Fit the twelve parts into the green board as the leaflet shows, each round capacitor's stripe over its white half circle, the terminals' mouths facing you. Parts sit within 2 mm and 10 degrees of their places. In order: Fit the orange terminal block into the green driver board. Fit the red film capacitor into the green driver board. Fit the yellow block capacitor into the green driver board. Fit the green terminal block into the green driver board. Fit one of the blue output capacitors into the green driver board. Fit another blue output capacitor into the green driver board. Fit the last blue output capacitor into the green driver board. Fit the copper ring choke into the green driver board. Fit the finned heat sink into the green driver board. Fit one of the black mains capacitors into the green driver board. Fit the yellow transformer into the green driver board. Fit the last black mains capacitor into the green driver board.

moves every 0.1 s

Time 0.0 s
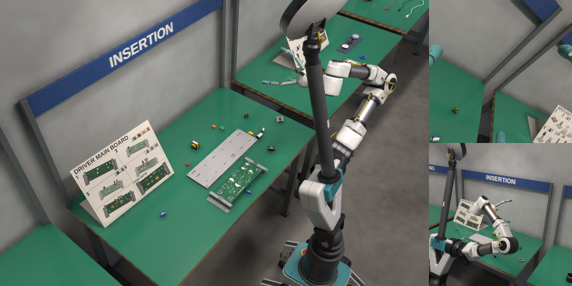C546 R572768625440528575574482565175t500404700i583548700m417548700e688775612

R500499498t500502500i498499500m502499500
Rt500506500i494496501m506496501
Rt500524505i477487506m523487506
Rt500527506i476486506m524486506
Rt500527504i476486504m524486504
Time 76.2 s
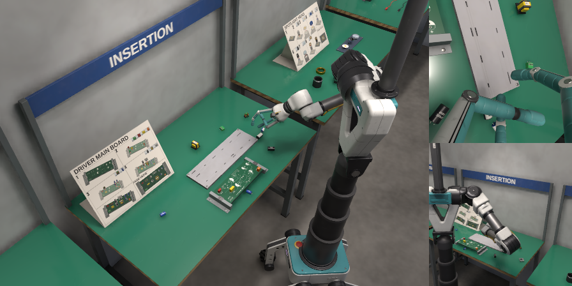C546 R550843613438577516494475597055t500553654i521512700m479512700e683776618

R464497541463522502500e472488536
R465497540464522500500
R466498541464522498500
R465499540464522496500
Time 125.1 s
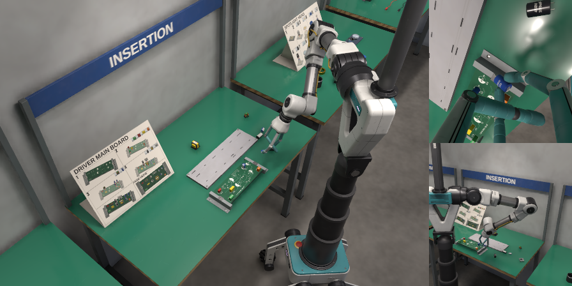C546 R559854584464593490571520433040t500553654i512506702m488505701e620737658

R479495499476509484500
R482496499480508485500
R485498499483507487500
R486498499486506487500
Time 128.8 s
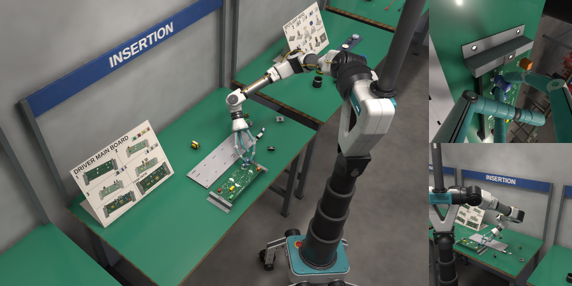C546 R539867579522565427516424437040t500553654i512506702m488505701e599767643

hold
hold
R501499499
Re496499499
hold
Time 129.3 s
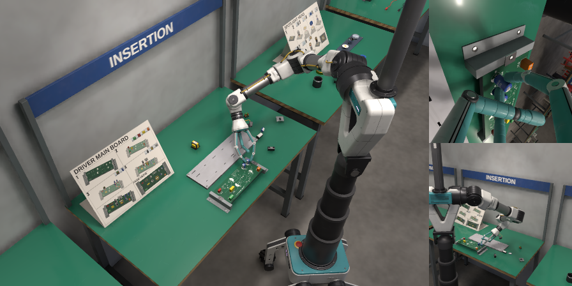C546 R539867579522565427516424437040t500553654i512506702m488505701e599768643

hold
hold
hold
R501500499
R501501499
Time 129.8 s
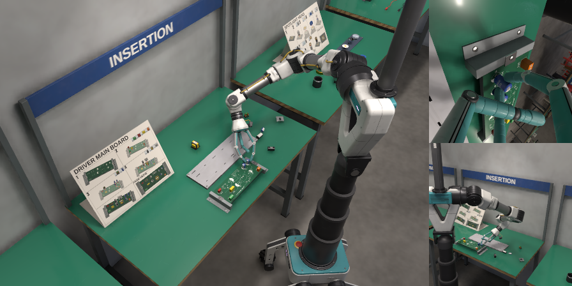C546 R539867579522565427516424437040t500553654i512506702m488505701e599767643

R501502499
R501502499
hold
hold
hold
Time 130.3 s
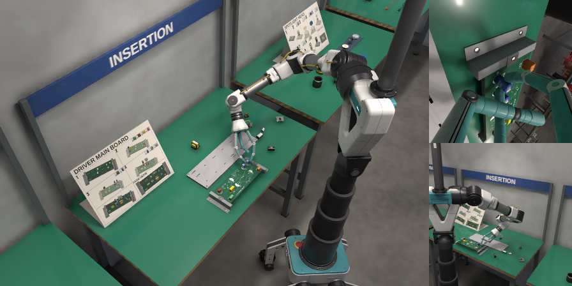C546 R539868579522565427516424437041t500553654i512506702m488506701e598768642

Ri506503500m494503500
Ri505503500m495503500
Ri505502499m495503499
Ri502502499
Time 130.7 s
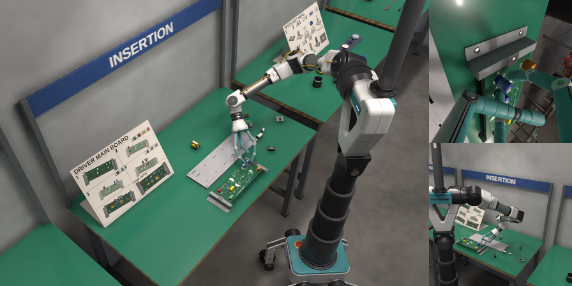C546 R539868579522565427516424437049t500553654i518509701m483509700e598768642

hold
Ri500501499m500501500
hold
Rm501501499
Rm500500499
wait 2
R500491502i500500499
R500482506500502499500
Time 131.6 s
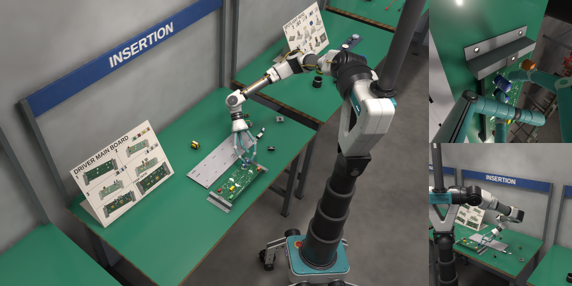C546 R539867580522565427516424437049t500553654i517509700m483510699e598767642

R502471513503508493500
R506466520505516486500
R510468527509525478500
R513474531510533472500
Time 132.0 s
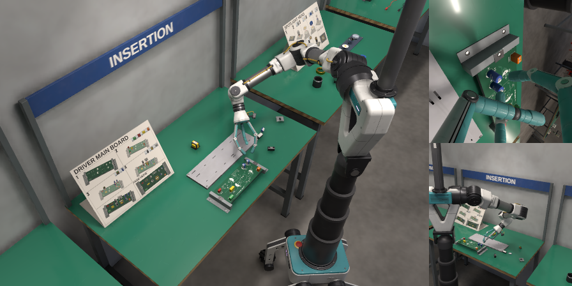C546 R540858586519566428493428431049t500553654i517509699m483510699e602759648

R515481533511538469500
R517486533511540467500
R518490534510541466500
R517492534509542466500
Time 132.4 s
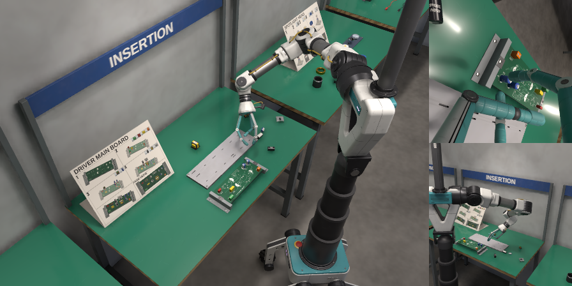C546 R545854597512569429440448439049t500553654i517510699m483510699e608747654

R517495534508543466500
R517497534508543467500
R517498534507543467500
R517498534505543467500
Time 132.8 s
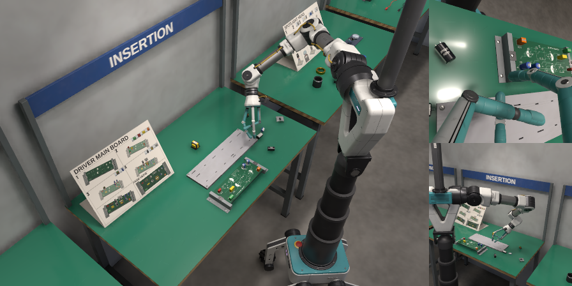C546 R550853608504572430406480474049t500553654i517510699m483510699e612737657

R517498534504543467500
R517498534503544468500
R517498534503544468500
R518498534502544468500
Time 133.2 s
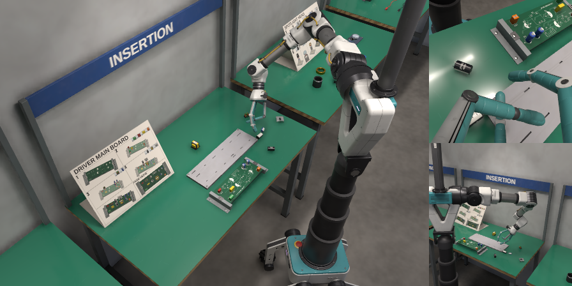C546 R554853619497574432403516521049t500553654i517510699m483510699e615730658

R517498534500545469500
R517499534499545469500
R517500534498545469500
R517501533497545470500
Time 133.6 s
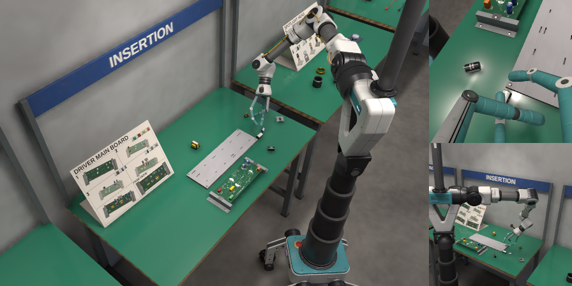C546 R559854631490575435435545562049t500553654i517510699m483510699e617724659

R517503533497545470500
R517505534496545470500
R517509534495546471500
R516512533494545472500
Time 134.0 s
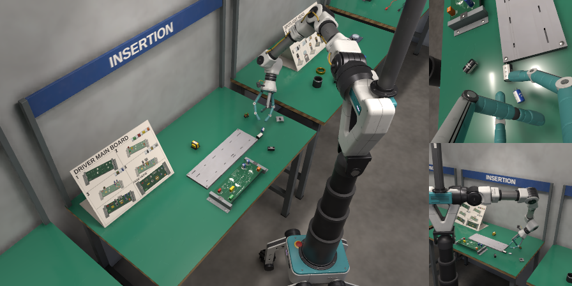C546 R564856642482576438489561578049t500553654i517510699m483510699e618722659

R514514527494538477500
R510514520495528483500
R507513511497518489500
R504512504498510494500
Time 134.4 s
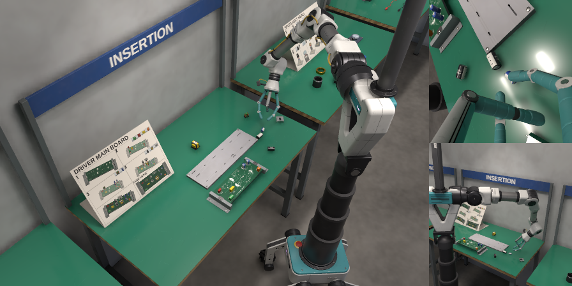C546 R566861648478577440525564573049t500553654i517510699m483510699e618725659

R502509500
R501507498
R500507496
R500507495
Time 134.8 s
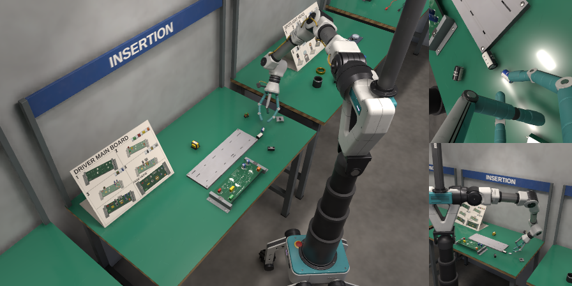C546 R566864648477577440528564571049t500553654i517510699m483510699e617728658

R500505496
hold
hold
hold
hold
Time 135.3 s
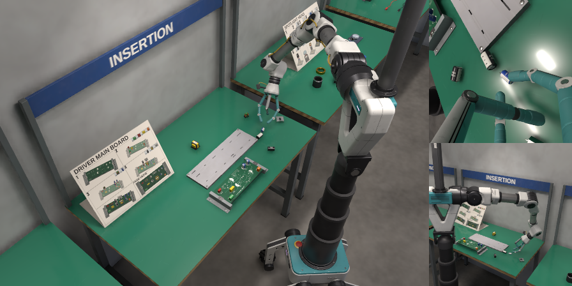C546 R566865648477577440527564572049t500553654i517510699m483510699e617730658

R500504496
R499510493
R497517489500501500500
R496521487
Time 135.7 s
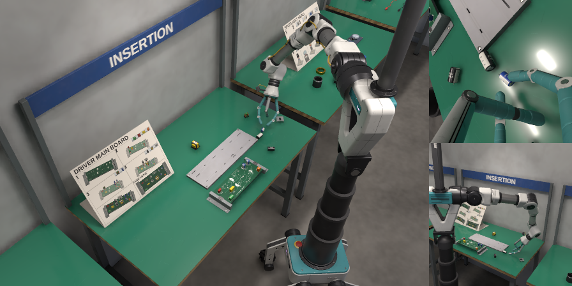C546 R566869646477576440528564571049t500553654i517510699m483510699e617732658

R496519488
R498516490
R499509494
hold
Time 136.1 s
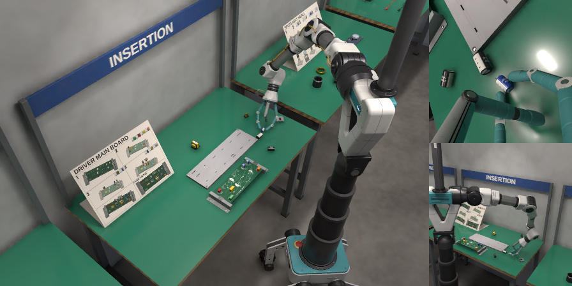C546 R565874643477576440528565571049t500553654i517510699m483510699e617738657

R500500498
hold
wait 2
Ri496498501m504498501
hold
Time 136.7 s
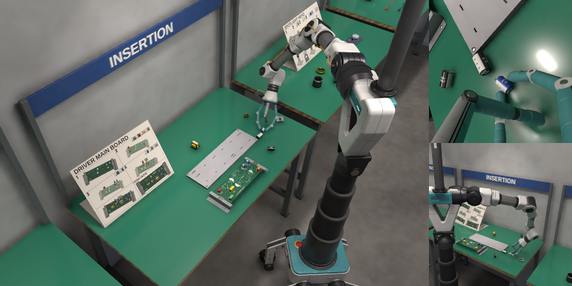C546 R564874643477577440528564571047t500553654i516509700m484509700e617738657

Ri496498501m504498501
Ri494497500m506497500
Ri494497500m506497500
Ri493497499m507497499
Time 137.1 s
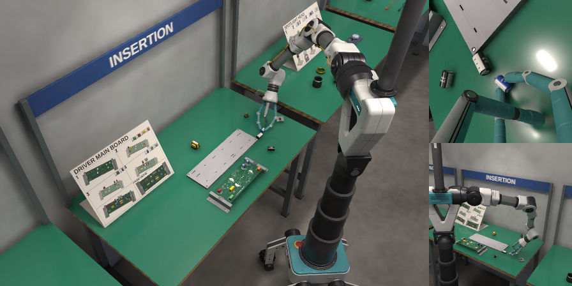C546 R564874643477577440528564571041t500553654i513506701m487506701e617738657

Ri492497498m509497498
Ri490498497m511497497
Ri488498496m512498496
Ri487500496m513499496
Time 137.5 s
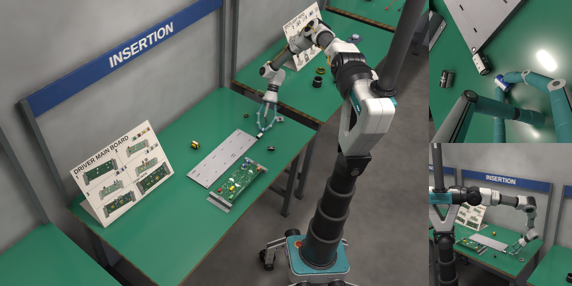C546 R564874643477577440528564571040t500553654i512505701m489505701e617738657

Ri486501496m513500496
hold
hold
R501490499
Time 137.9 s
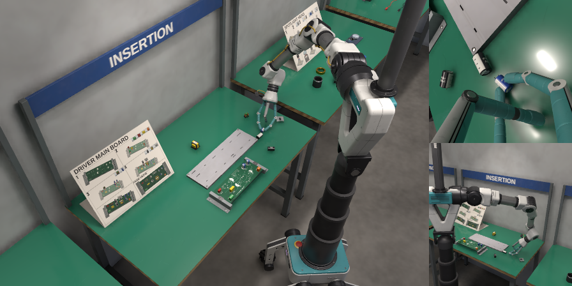C546 R564874643477577440528564571040t500553654i512506701m489506701e617738657

R501480498501500500500
R500468495502499502500
R499463491503497505500
R499467490503495506500
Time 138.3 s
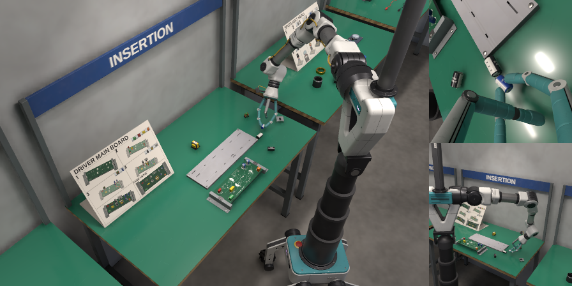C546 R564865642476577441525563573040t500553654i511507701m488506701e617729658

R499476488503495507500e504479501
R498479480506491513500e511481502
R495476467510485521500e521476502
R493473453516478529500e525473501
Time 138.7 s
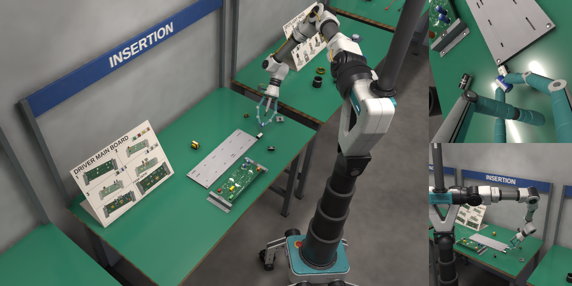C546 R562859636471578444509560579040t500553654i511507701m488506701e620721659

R493475442521473534500e529477501
R493482437525471536500e528487500
R492489438526471535500e523498500
R490494441526473532500e510505500
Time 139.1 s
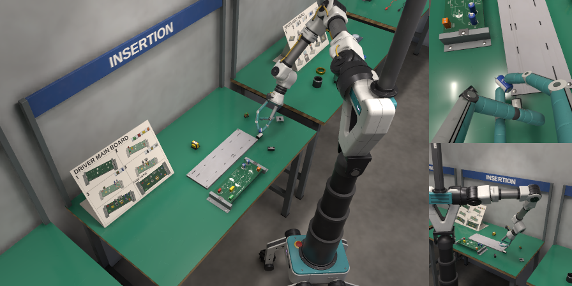C546 R559854618457578454464532587040t500553654i511507701m488506701e629715659

R490495445526475529500
R489496447526477527500
R489496446528476526500
R488497443531475526500
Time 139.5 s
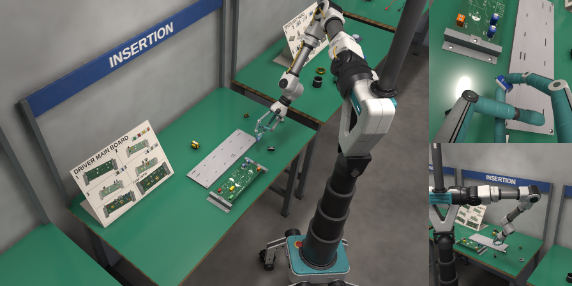C546 R555854603446576464437492578040t500553654i511507701m488506701e625717659

R488497440534474526500
R489499439537473525500
R489500439539473524500
R489502439541474522500
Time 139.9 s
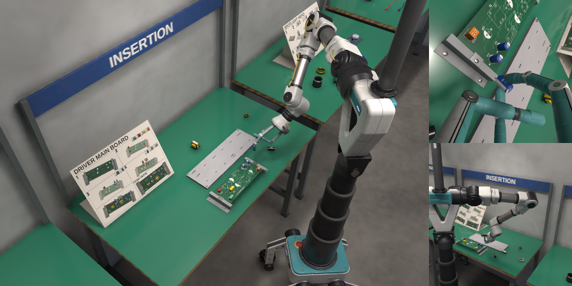C546 R550854585435572475427449545040t500553654i511507701m488506701e617730658

R489504438542475521500
R490509441541477519500
R492518451535481515500
R495527464526486510500
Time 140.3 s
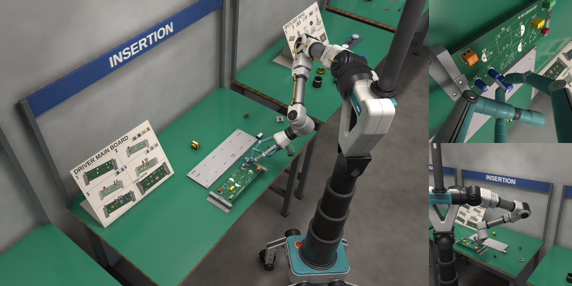C546 R546857568426566487434425500040t500553654i511507701m488506701e607754651

R498529479516492506500
R500526489
R501517496
hold
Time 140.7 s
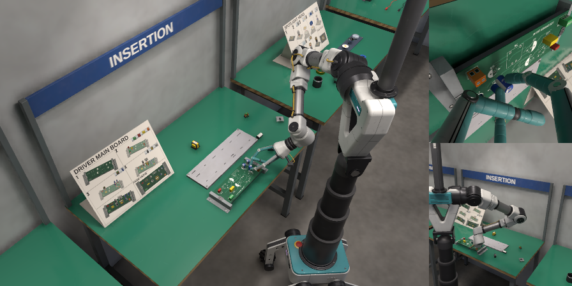C546 R545865565424564490437423490040t500553654i511507701m488506701e603765645

hold
hold
hold
R501499499501500500500
R501500499502499500500
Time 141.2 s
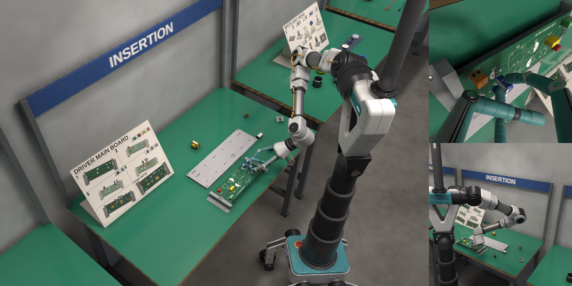C546 R545866565424564490437423489040t500553654i511507701m488506701e603766645

R502501499504498500500
R502502499
hold
R501501499
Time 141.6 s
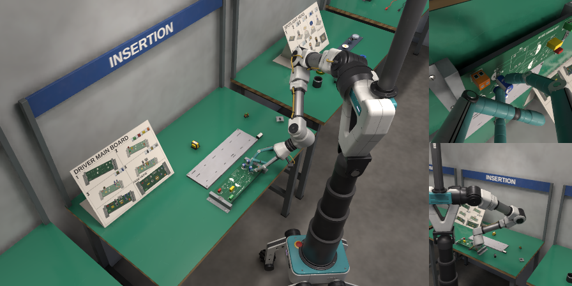C546 R545866565424565491437424486040t500553654i511507701m488506701e603766644

R501502499
R501502499
R501502499
hold
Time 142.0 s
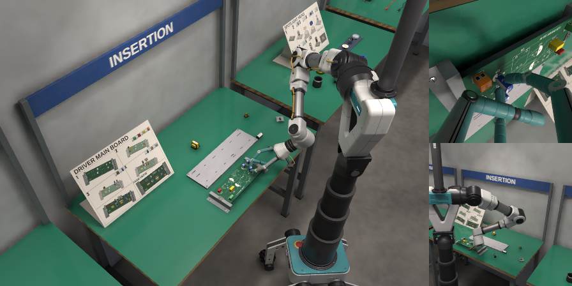C546 R545867565424565491437424486040t500553654i511507701m488506701e603767644

hold
hold
R501500499
R501502499
hold
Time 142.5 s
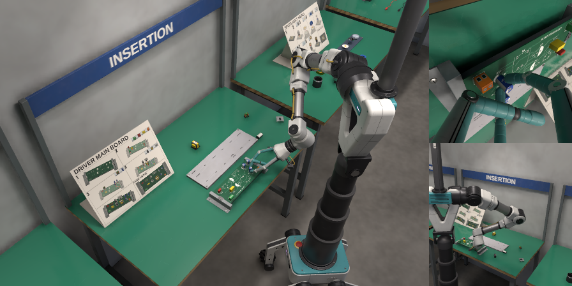C546 R546868565424565491437424486040t500553654i511507701m488506701e603767644

R500502499
R500501499
hold
R501500499
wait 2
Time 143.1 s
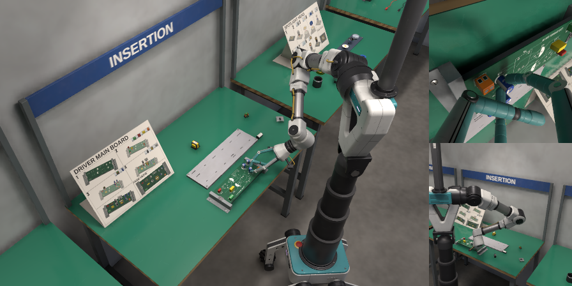C546 R545868565424565491437424486041t500553654i511508701m488507701e603768644

Ri505503500m495503500
Ri504502499m496502499
Ri504502499m496502499
Ri506502500m495502500
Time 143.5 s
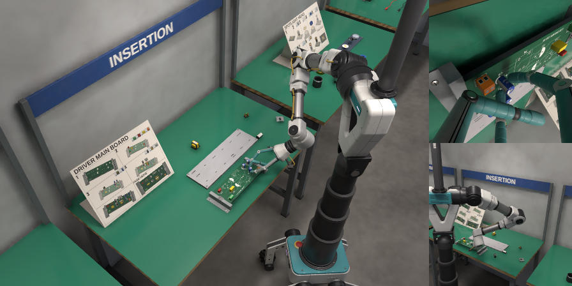C546 R546869565424565491437424486047t500553654i515511700m484509700e603768644

Ri506502500m494503500
hold
Rm498501499
hold
hold
Ri500500499
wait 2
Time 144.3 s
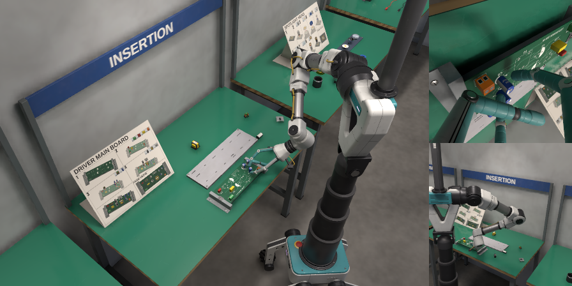C546 R545869565424565491437424486054t500553654i521512699m479512700e603768644

R506486500
R510473500
R510456501
R507447500
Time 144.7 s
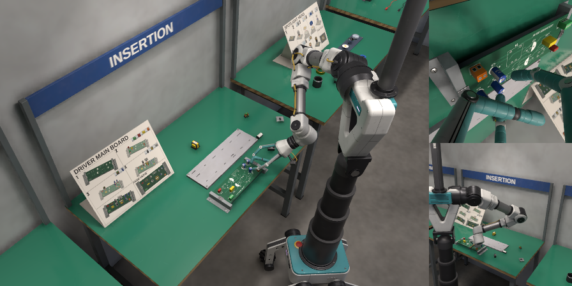C546 R548860565424565491437424486054t500553654i521512699m479512700e604764646

R503448499
R502458499
R501473499
R501485499
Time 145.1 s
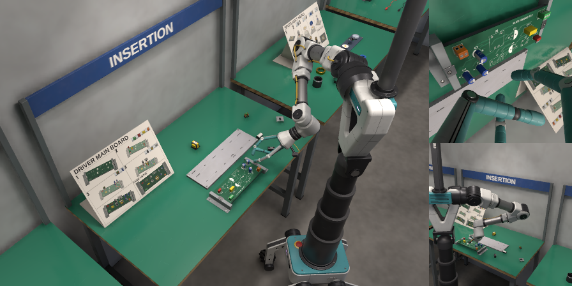C546 R548848565424565491437424486054t500553654i521512699m479512700e605756650

hold
hold
hold
hold
R499502507495503502500
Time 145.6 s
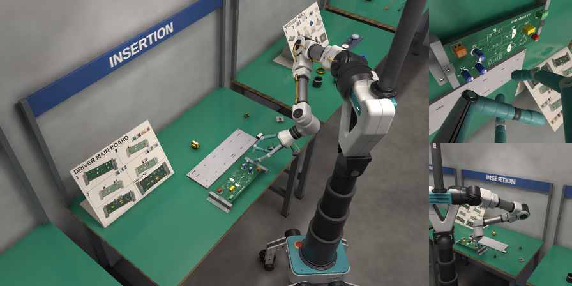C546 R548847565424565491437424486054t500553654i521512699m479512700e605756650

R497505516488507504500
R495507528479510505500
R494507536472511506500
R495505542468509504500
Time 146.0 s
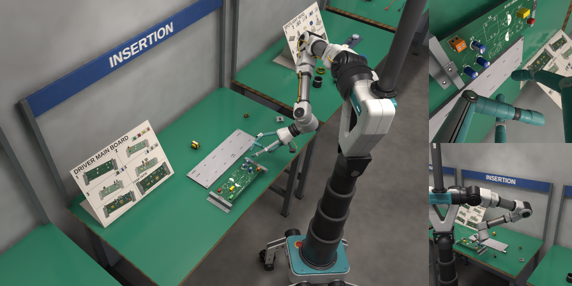C546 R546849573419557486441420510055t500553654i521512699m479512700e610751653

R497502544466506501500
R498497545467502496500
R499494547470499491500
R500490551475496485500
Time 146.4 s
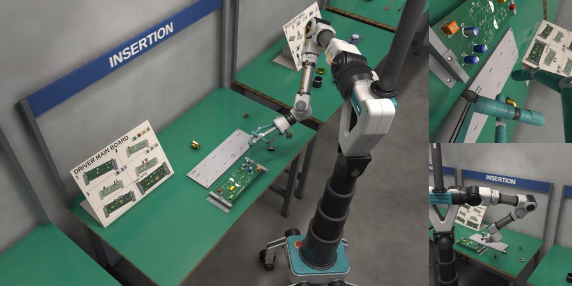C546 R545848587421552468439431538055t500553654i521512699m479512700e617736657

R499488555480495480500
R500487558487495474500
R501487557493496471500
R504489554499499469500
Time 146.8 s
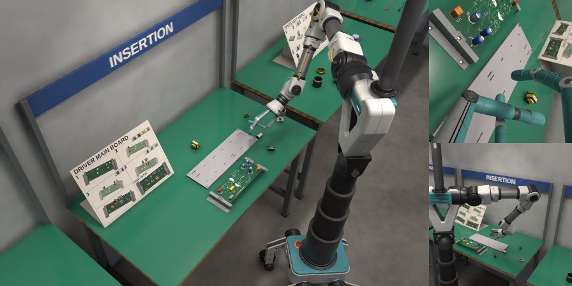C546 R546845604439565455421456543055t500553654i521512699m479512700e623716659

R506493550504501468500e516469497
R506494543507503469500e512477498
R506496537509505470500e503486498
R506498532511507471500
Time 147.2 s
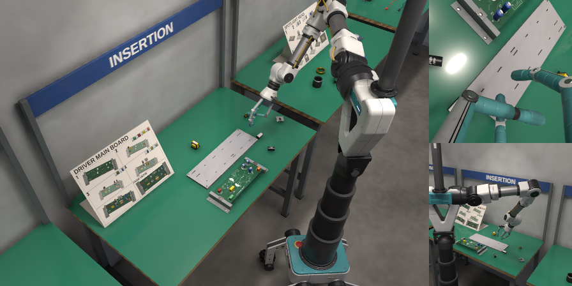C546 R549845618460582460412478543055t500553654i521512699m479512700e627707658

R503500530515510472500
R498500531519513475500
R495500533523516479500
R493500536526519485500
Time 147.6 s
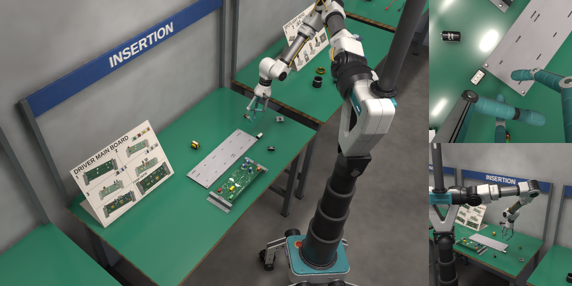C546 R551846631484597482415496553055t500553654i521512699m479512700e624708658

R492499539527521491500
R493498542529522496500
R494497542529522502500
R496496541529522506500
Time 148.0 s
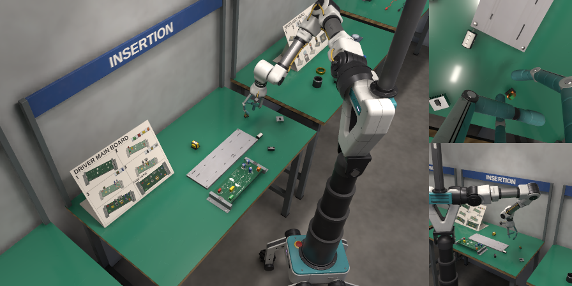C546 R549847646489598516429481568055t500553654i521512699m479512700e622714659

R497494538528521511500
R499493534527519515500
R501493528524516518500
R502493520520513519500
